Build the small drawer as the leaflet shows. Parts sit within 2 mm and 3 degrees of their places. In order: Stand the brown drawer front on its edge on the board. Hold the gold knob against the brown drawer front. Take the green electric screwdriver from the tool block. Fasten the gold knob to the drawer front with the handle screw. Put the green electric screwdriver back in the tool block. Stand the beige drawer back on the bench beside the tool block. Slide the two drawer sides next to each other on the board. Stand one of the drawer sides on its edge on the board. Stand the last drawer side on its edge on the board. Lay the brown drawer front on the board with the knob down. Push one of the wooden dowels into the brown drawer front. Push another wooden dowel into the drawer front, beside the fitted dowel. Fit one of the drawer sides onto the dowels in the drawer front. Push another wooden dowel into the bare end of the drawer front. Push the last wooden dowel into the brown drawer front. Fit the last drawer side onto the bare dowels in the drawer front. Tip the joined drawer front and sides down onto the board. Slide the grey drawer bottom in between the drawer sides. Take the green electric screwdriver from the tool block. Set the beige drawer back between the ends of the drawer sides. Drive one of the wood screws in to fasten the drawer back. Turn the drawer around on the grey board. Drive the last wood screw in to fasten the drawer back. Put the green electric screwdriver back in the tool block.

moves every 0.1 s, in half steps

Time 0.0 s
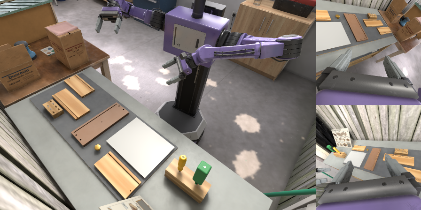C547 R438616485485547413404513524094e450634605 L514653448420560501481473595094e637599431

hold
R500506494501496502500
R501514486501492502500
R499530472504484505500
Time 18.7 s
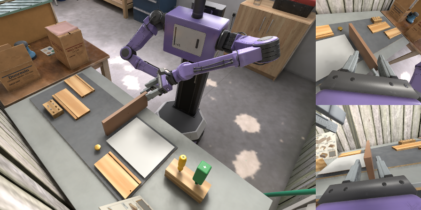C547 R487692447432499426426500568045e455678534 L488666427419559499490488599056e612599424

R543488552501500504500 L411540426484506503500e402512498
R532466546505500512500 L415538428486506502500e413534494
R516442536506500522500 L421536431486506502500e433564484
R496416525509500532500 L439528442489506502500e459576480
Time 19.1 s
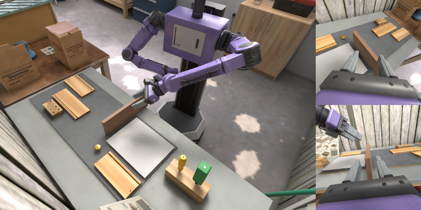C547 R492685456433496426426492567045e458682538 L473673415419558497494497600056e595605423

R481400514512500540500 L459520456491504502500e473560487
R474404510514500543500 L477510477
R471418509513502545500
R472446511513502545500
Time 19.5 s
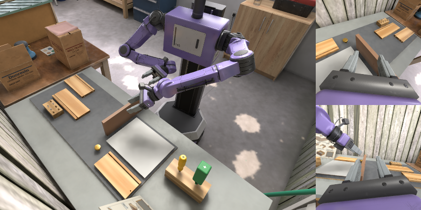C547 R488669458435485425432467566045e452679542 L469675411418557497496500600056e592613421

R474468510513504545500
R475486508513506542500
R474494507513508542503
R473496508514508543500
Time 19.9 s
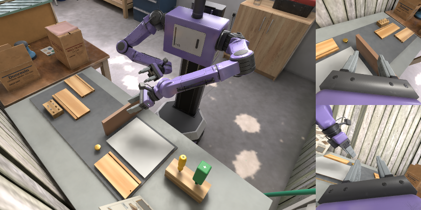C547 R484666459438475426445447564047e448675546 L469675411418557497496500600056e592613421

R474496510514508543500
R474496510513506542500e482480534
R475496508514506541500
R474496510516506542500
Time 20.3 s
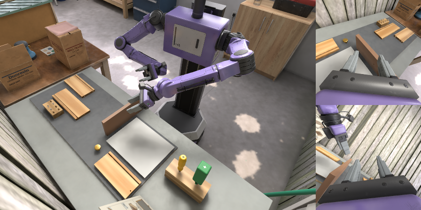C547 R478665461444464425467427560048e444671552 L469675411418557497496500600056e592613421

R475496508514508543500
R475498508514508543500
R475498508513506542500
R475498508513506542500
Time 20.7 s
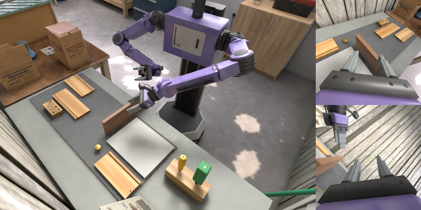C547 R474665462451457424492416553048e441666557 L469675411418557497496500600056e592613421

R475496508513506542503
R475498508516508542500
R475498508516508542500
R478498509514506543500
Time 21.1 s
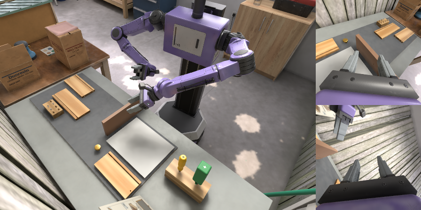C547 R469665464460452422518412545051e438660563 L469675411418557497496500600056e592613421

R478498509513506542500
R477498507513506542500
R475498508516508542500
R475500508514508543500
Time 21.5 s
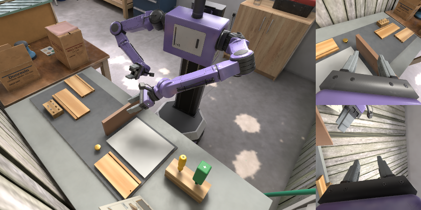C547 R465664465471450419543417536051e437654568 L469675411418557497496500600056e592613421

R475500508514506543500
R477500507513506542500
R477500507514506541503
R477500507514508541500
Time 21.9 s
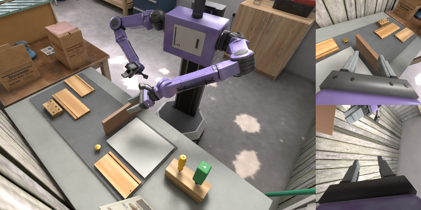C547 R461664467481450415565429527054e436648574 L469675411418557497496500600056e592613421

R477500507514508543500
R477500507511508543500
R475502508511508543500
R475502508511508543500
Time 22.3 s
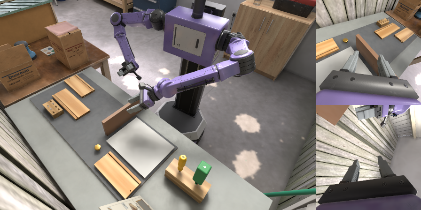C547 R456665468490453412584448518054e437643580 L469675411418557497496500600056e592613421

R478500509511510543504
R477500507509510543500
R475502508509510543503
R475502508510508545500
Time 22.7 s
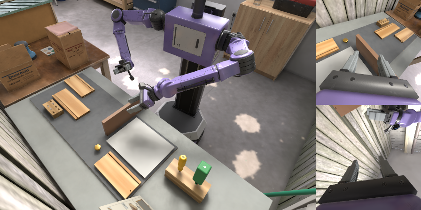C547 R452665469497457410596473510059e438640584 L469675411418557497496500600056e592613421

R477502507511508543500
R477502507510508542500
R477502507510510542503
R475502508511510543500
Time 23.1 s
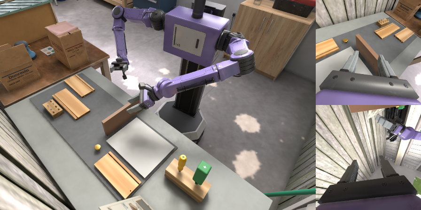C547 R447665471503463407600499503062e439636589 L469675411418557497496500600056e592613421

R475502508510508545500
R475502508510506545500
R475504508509506543503
R474504507510508542500
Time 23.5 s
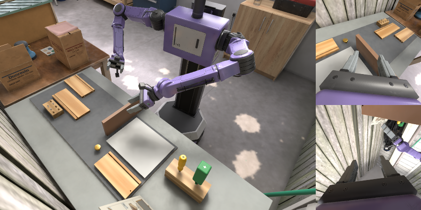C547 R443666472508470405596527500065e441634593 L469675411418557497496500600056e592613421

R474502507511508543500
R477502507511506543500
R475502508510506545500
R475504508509506543500
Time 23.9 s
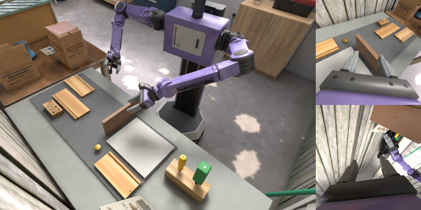C547 R439666474511479403587550499065e443632596 L469675411418557497496500600056e592613421

R473504508510506545503e506486513
R474504507511506543500e508484512
R473504508511504543500e508484512 Le498496501
R474506510513502542500
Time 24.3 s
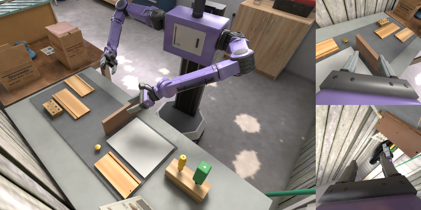C547 R434667475512488401569572500068e444629598 L469675411418557497496500600056e591612421

R474506510516500542500
R473504508516500542500
R473504508516498542500
R474504510516498542500
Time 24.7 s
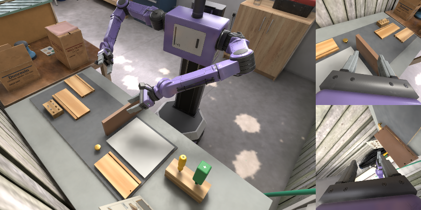C547 R428668477514503401544589509068e446627600 L469675411418557496496500600056e591612421

R474504510516498542503
R473506508516498542500
R473506508514498541500
R481502506511500528500
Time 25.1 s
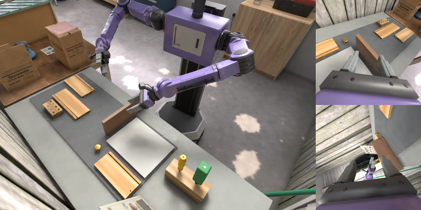C547 R423669478513516402519596518071e447625602 L469675411418557496496500600056e591612421

hold
hold
hold
hold
R490502504505498514500
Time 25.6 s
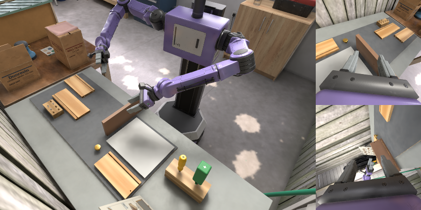C547 R423669479512518402517597520071e447623601 L469675411418557496496500600056e591612421

R480504507511498530500
R473506508516498542500
R471504509517498544500
R471504509516498542500
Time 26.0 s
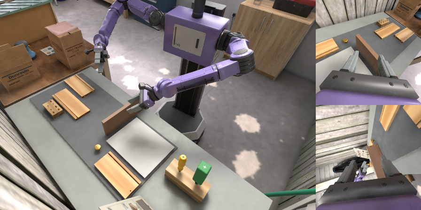C547 R419670480509527404498596527071e447616599 L469675411418557496496500600056e591612421

R470504511516498542500
R470504511516498542500
R470504511516498542503
R470502511516498542500
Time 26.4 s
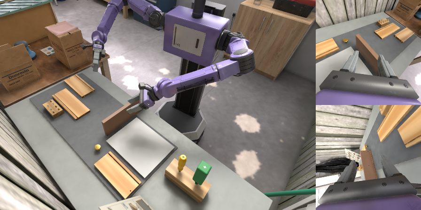C547 R413671482501539408469588537074e447609597 L469675411418557496496500600056e591612421

R468502509516498542500
R467502511516498542500e505470488
R467502511516498542500e505468485
R468502512516500545500e507468486
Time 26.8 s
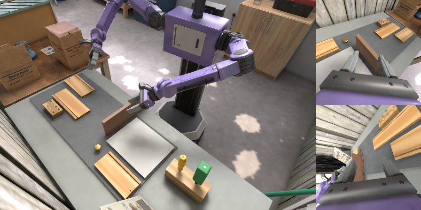C547 R407672484490547412447572544074e448604595 L469675411418557496496500600056e591612421

R470502511516500545500
R470502511516498542500
R467500511516498542500e502496499
R465504512517498541500e500496497
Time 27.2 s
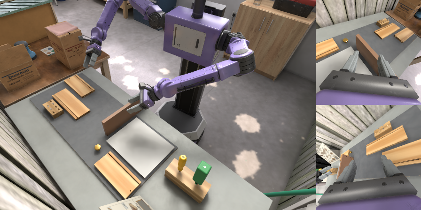C547 R401672486478551417429550549074e449601594 L469675411418557496496500600056e591612421

R468510512520498541500e499502498
R468518512522498540500e494510500
R468524512523498538500e490516498
R468530512525498534500e487522498
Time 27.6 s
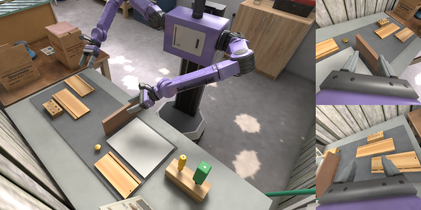C547 R395674488467553422419527553074e448602594 L469675411418557497496500600056e591612421

R471530512525498531500
R478526509520498525500
R484516506514500519500
R493508504
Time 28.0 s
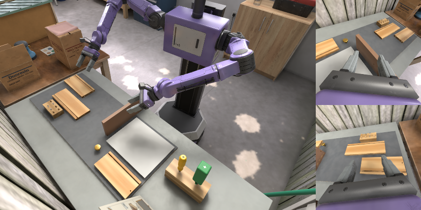C547 R390680490457557430416502554074e446606594 L469675411418557496496500600056e591612421

hold
hold
R500500500
hold
B501500500
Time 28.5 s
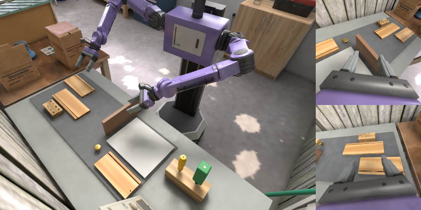C547 R390680490456557431416500554074e446607594 L469675411418557496496500600056e591612421

B508500500
B521500500
B537500500
L495508491 B549500500
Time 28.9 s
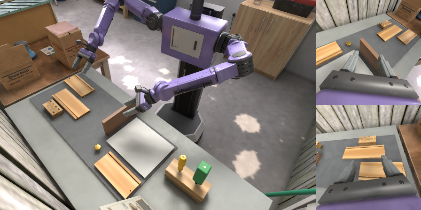C547 R384679482455557431416500554074e441607587 L464674402418557496495500600056e587612414

B557500500
B559500501
B558500501
B552500500
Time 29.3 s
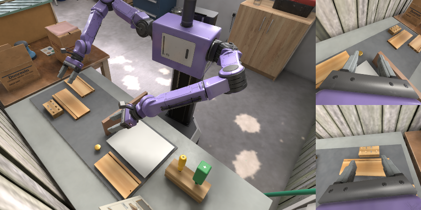C547 R370680460456557431416500554074e428607566 L450675380418557496495500600056e574612394

B542500500
B528500500
B512500500
hold
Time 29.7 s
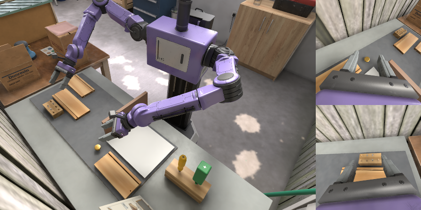C547 R364681451456557431416500554074e421607555 L444676371418557497495499600056e567612383

hold
hold
hold
hold
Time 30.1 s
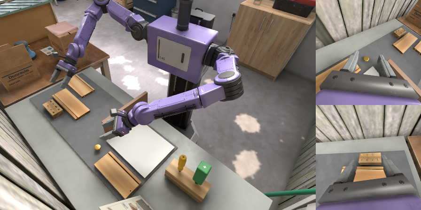C547 R365680452456557431416500554074e421607555 L445675373418557496495500600056e567612383

hold
hold
hold
hold
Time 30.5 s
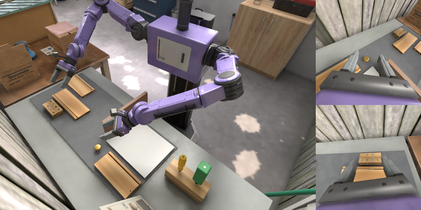C547 R365680452456557431416500554074e421607555 L445675373418557496495500600056e567612383

hold
L500514500
L501530502
L501558502
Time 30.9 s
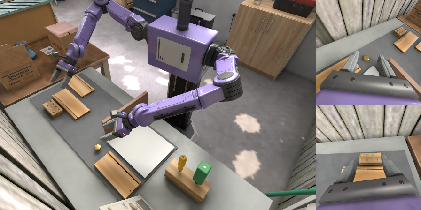C547 R365680452456557431416500554074e421607555 L445678373418557496495500600056e566613383

L500578503
L500594503e451506514
L500592503e429486528
L500572500e436488527
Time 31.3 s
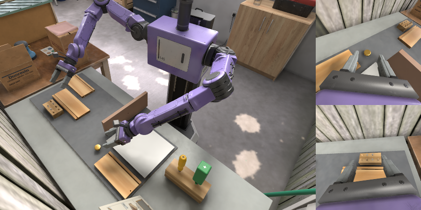C547 R365680452456557431416500554074e421607555 L445693373418557497496499600056e558615385

L502550499e458498518
L502528499
hold
hold
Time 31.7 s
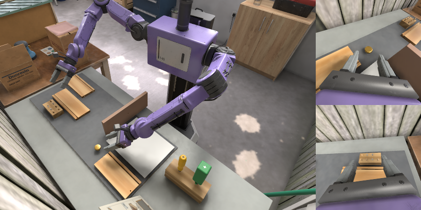C547 R365680452456557431416500554074e421607555 L445700373418557496495500600056e553615388

hold
hold
L492504499
L483510499
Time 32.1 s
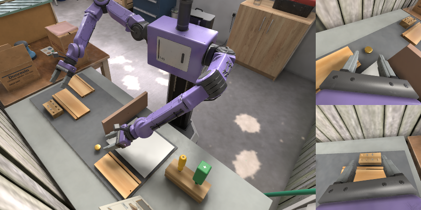C547 R365680452456557431416500554074e421607555 L444700373418557496495500600056e553615388

L470520499499500498500e473526508
L460526500
L453530498
L453530498
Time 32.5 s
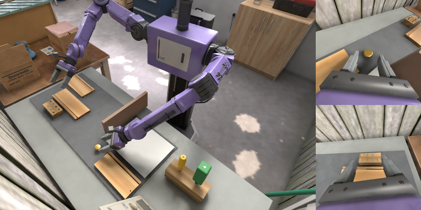C547 R365680452456557431416500554074e421607555 L438705373418558496496500600056e546620390

L458528497
L463526498
L470520497500500500500
L480514499
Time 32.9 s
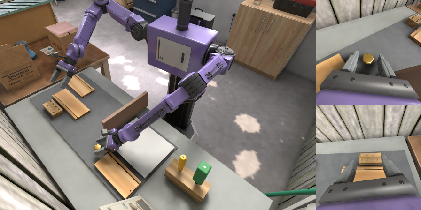C547 R365680452456557431416500554074e421607555 L430710373418558497496500600056e537625396

L490506498
hold
hold
L500500500
L500500500500500500460
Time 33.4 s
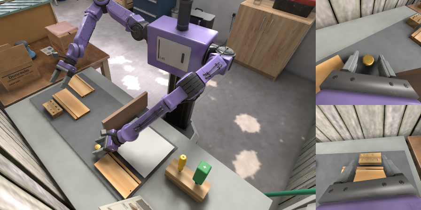C547 R365680452456557431416500554074e421607555 L429710373418558496496500600056e536626397

L500500500500500500460
L500500500500500500460
L500500500500500500470
hold
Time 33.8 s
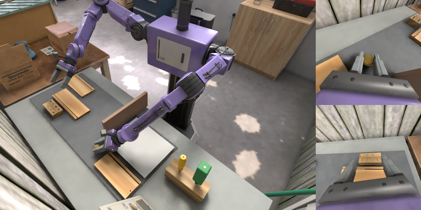C547 R365680452456557431416500554074e421607555 L429710373418558496496500600030e536626397

hold
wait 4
R509496489500504500500 L500490500
R521490476500510500500e494528508 L501478502
R541484456500516500500e485564508 L506460500503498500500
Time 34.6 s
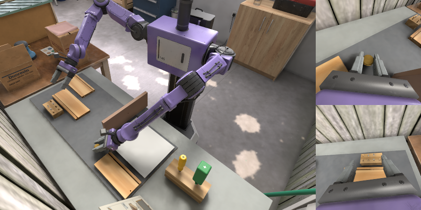C547 R366679450454557432417500556074e421608556 L429709373419558496496500600030e536625397

R555476441500522500500e477596501 L513452502507494499500
R567472428500528500500e466624479 L527454503514488498500
R572470421500530500500e461636449 L538462507520482496500
R576468417500532500500e460632415 L550470509526476493500
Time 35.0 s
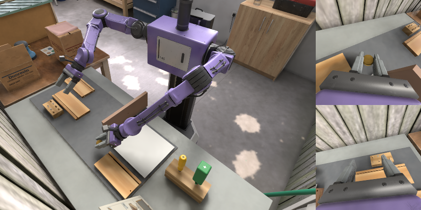C547 R379674436443557441429501570074e415629553 L434700373420560495487491599030e541616394

R576468417501532502500e465612387 L557476511530474492500e543450486
R578466419501532502500e469584365 L562478513533474492500e533440498
R576466420501532502500e477558350 L563480514533472492500e525436507
R575466421501532502500 L563482514533470492500
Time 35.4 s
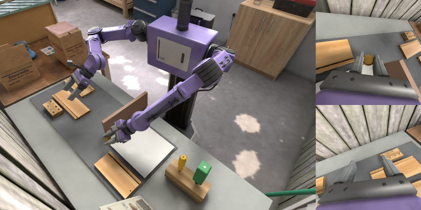C547 R393668421432558454445501583074e410646530 L445696375424564494469473591030e548606393

R576466420501532502500 L563482514533472492500
R578468419501530502500e528540335 L562482513533472492500
R578466419501530502500e545534339 L562480513533472492500
R579468420501530502500e556514345 L562480513533472492500
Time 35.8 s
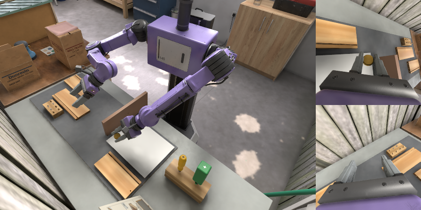C547 R407662406425558469462500593074e413653500 L456692378428569494452457577030e555598393

R579468423500532500500e559480352 L560480514533472492500
R580466422500532500500e560444362 L560480514532470494500
R580466422500530500500e562410374 L562482513532470494500
R577466424500530503500e568388390 L562482513533472492500
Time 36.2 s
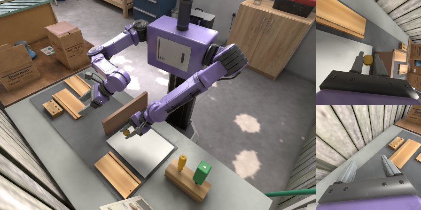C547 R422657391420558485481499598074e425645474 L468689380432573495438445556030e564592393

R571468432498528501500e577384406 L560480514533472492500e552502486
R555474447498522501500e571408430 L560478514533472492500e564486497
R539484463499516498500e557438456 L560478514533472492500e561484503
R520492483e531468478 L559478515532472491500e565490501
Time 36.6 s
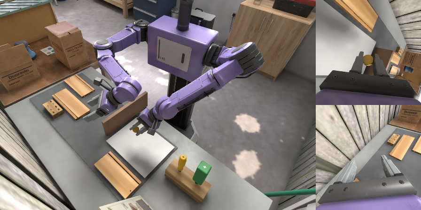C547 R432652382418557496495499600074e438627459 L479685382436577500427439531030e576589392

L559478515532472491500e565492501
L559480512533472492500e565494504
L560480514533472492500e565494507
L560480514533472492500
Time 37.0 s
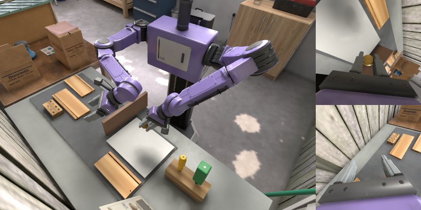C547 R432652381418557496495500600074e439626458 L490681385439579504421439505030e588588393

L560478514532472494500
L559478512532472494500
L559478512533472492500
L559478512532472491500
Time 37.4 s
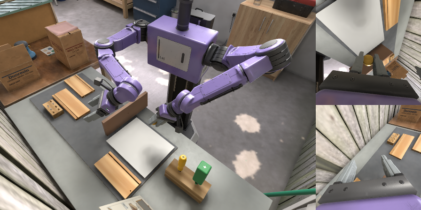C547 R432652381418557496495500600074e439626458 L501677388441580510420444478030e601587395

L559478512532472491500
L559480515532470491500
L560480514533470492500e568516523
L559478512533472492500e566516527
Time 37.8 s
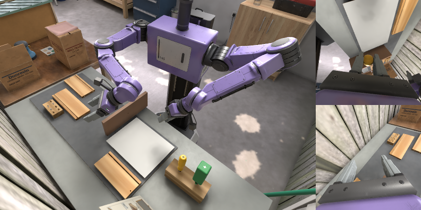C547 R432652381418557496495500600074e439626458 L510674390443581515423454456030e612588400

R500500500 L559478512533472492500e562512531
L557478511530472492500e551504537
L552480513530476492500e552512532
L540484515524484495500e567568510
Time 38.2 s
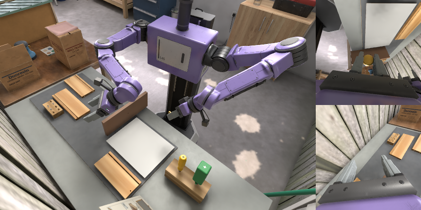C547 R432652381418557496495500600074e439626458 L521669393443579522432469434030e623590406

L529490509517488495500e574620491
L519496497507490496500e557608490
Le527558495
hold
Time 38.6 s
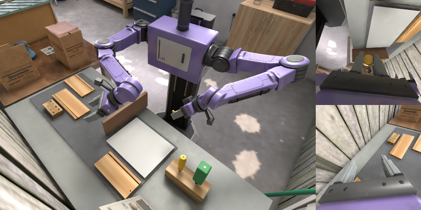C547 R432652381418557496495500600074e439626458 L525668393443579524435474429030e634607405

hold
hold
hold
B500500506
